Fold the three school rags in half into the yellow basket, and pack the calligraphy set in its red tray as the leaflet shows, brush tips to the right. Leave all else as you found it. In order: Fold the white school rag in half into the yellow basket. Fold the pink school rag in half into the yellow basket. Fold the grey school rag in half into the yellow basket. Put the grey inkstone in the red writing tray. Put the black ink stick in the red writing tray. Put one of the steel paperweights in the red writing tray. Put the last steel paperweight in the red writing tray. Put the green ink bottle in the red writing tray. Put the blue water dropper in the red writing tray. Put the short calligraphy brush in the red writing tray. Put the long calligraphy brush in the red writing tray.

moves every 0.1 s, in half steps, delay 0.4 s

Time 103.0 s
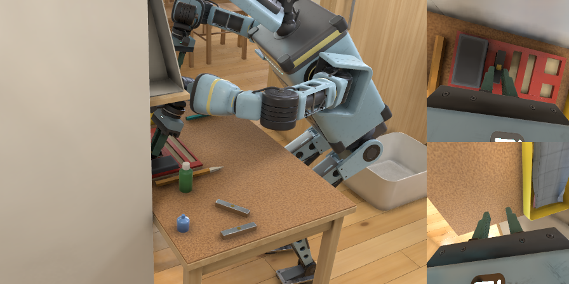C530 R469671675479598497414480453035e492635751 L462694563461590480453500588017e549640533

L500508500
L500510500
L500512500
L500514500
hold
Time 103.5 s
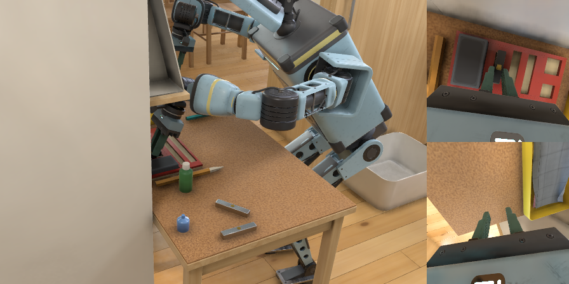C530 R469671675479598497414480453035e492635751 L462695563461590479453500588017e549640533

hold
hold
L500502500
L503500501
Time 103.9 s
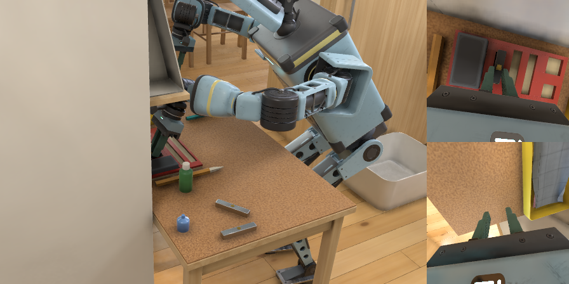C530 R469671675479598497414480453035e492635751 L462696563461590479453499588017e549641533

L503498503
L503498503
hold
L501498502
hold
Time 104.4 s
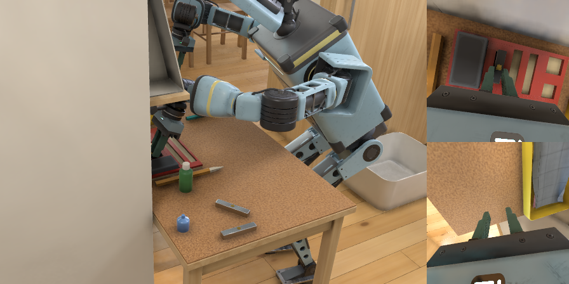C530 R469671675479598497414480453035e492635751 L463696563461590480453500588017e550641533

hold
L501500497
hold
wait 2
L500502500
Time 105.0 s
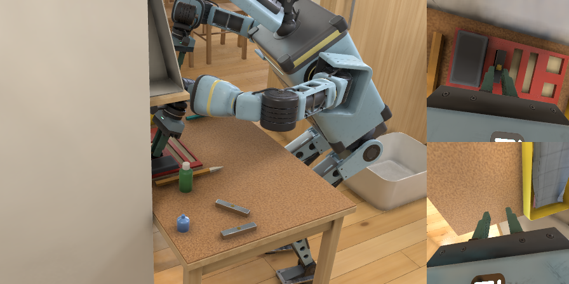C530 R469671675479598497414480453035e492635751 L463696564461590480453500588017e550640533

L500504500
L500504500
L500506500
hold
hold
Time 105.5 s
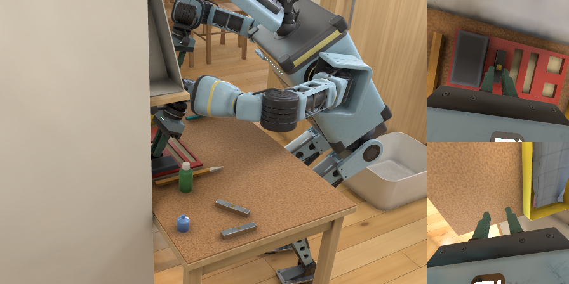C530 R469671675479598497414480453035e492635751 L463696563461590480453499588017e550641533

L499504498
L499502498500500500510
hold
L500500500
L500498500
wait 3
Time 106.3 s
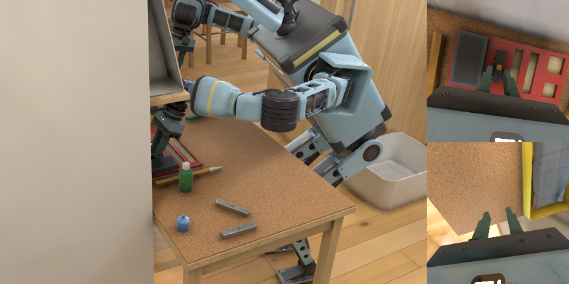C530 R469671675479598497414480453035e492635751 L463696563461590480453499588027e550641533

L503496501
L506492504
L509486507
L514480508
L519472510
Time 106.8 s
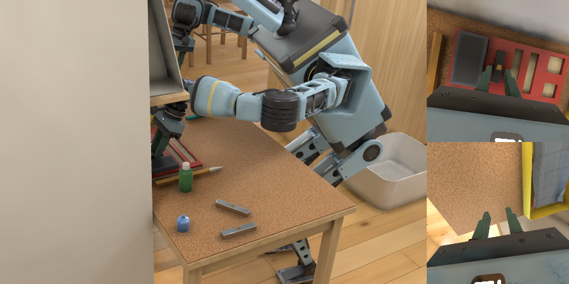C530 R469671675479598497414480453035e492635751 L463696563461590480453499588027e550641533

L521470511
L513480506
L503494503
hold
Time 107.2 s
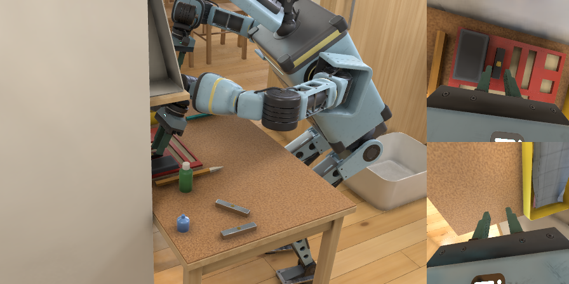C530 R469671675479598497414480453035e492635751 L465692565461590480453499588027e551639532

hold
Re498500501 L532482501500506500503e526486484
L566464499500510500504e556480466
L579458494501512502500e567486462
L576462493501514502503e570494463
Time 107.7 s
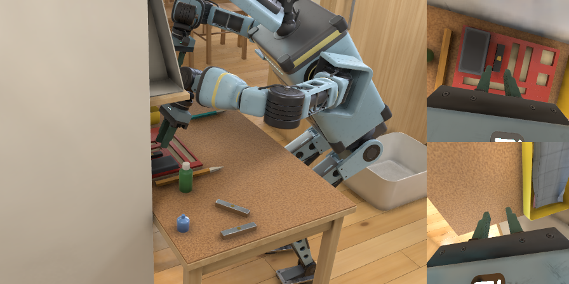C530 R469671675479598497414480453035e492635751 L468689566461590480453499588027e552638532

L572468488500514500500e569496468
L567470484500512500500
L563476479500512500500
L556484473500514500503
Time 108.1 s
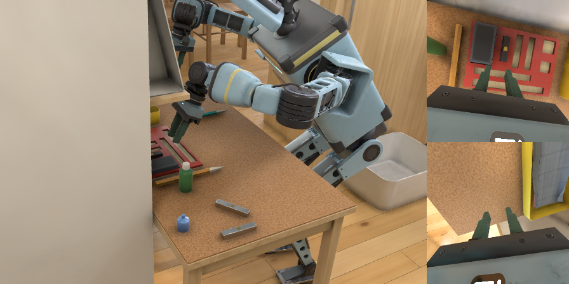C530 R469671675479598496414480453035e492635751 L481682566459589483460499592034e565635524

L551490466501516502500
L550492462501520502500
L550494458501524502500
L549496454501524502500
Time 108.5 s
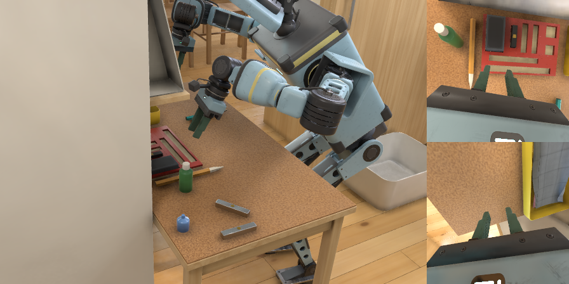C530 R469671675479598496414480453035e492635751 L495676562457589487469499595037e581636519

L550496451501522502500
L549496450499522503504
L547498448499522503500
L542498448501524502500
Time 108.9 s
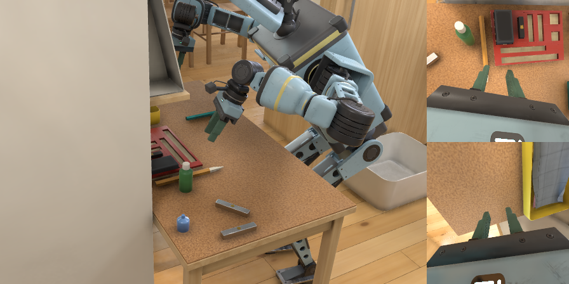C530 R469671675479598496414480453035e492635751 L507674553454588494485498599037e599641515

L541498449501524502500
L536500448501522502500
L526504443499522503500
L517512438499522503500e525514510
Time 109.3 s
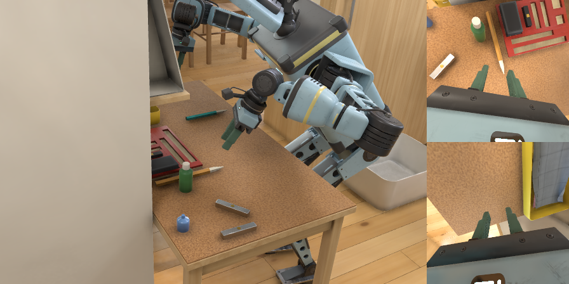C530 R469671675479598496414480453035e492635751 L517673541451587502502498600041e617647517

L508522431501522502500e513512506
L497528424501522502500e501504502
L489534425499522503500e489496498
L486538433499524503500e479494495
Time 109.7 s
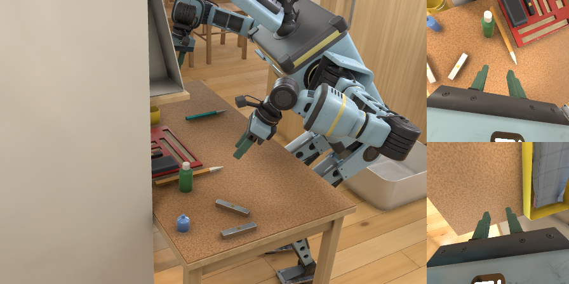C530 R469671675479598496414480453035e492636751 L524674529451586511519499598041e626650519

L484536446499522503500e474494495
L483532461499520503500e474494495
L483528477499512503500e477496496
L485524488
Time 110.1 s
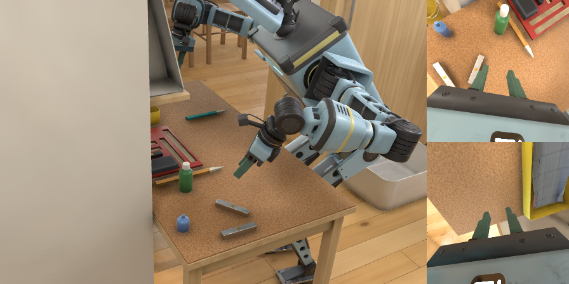C530 R469671675479598496414480453035e492635751 L524680513452586520535499594041e623650518

L489522493
L492520495
L495514498
L497504499
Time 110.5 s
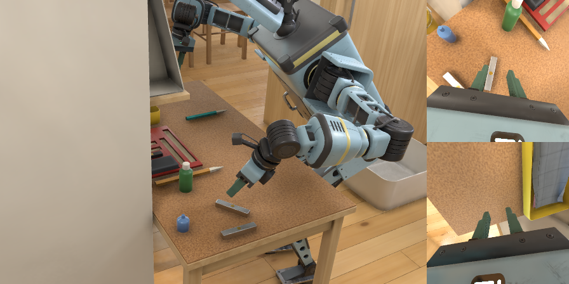C530 R469671675479598497414480453035e492636751 L520687506453585525546499589041e618649517

hold
hold
L501510497500502500497
L500520496500502500493
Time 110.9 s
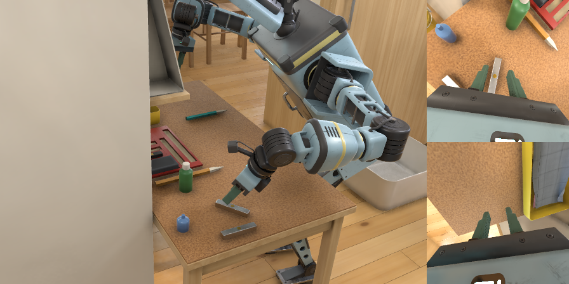C530 R469671675479598497414480453035e492635751 L518691505453585525546500589041e617649517

L500524496
L501520497
L501514497
L500512500500500500496
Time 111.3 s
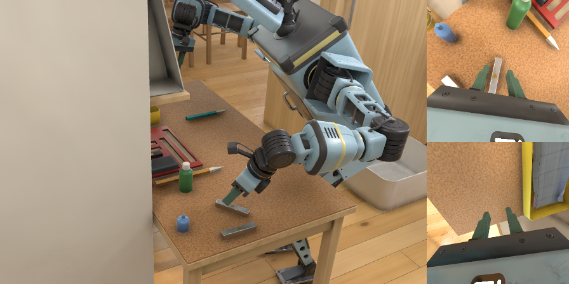C530 R469671675479598497414480453035e492635751 L519693504454585525547499588034e617649517

L500510500
L500508500
hold
hold
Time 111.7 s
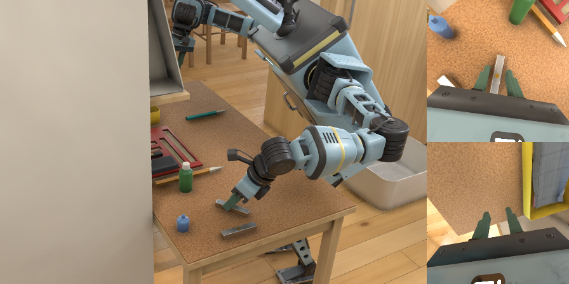C530 R469671675479598497414480453035e492635751 L519696504453585525547500588030e617650517

L500500500500500500470
hold
hold
hold
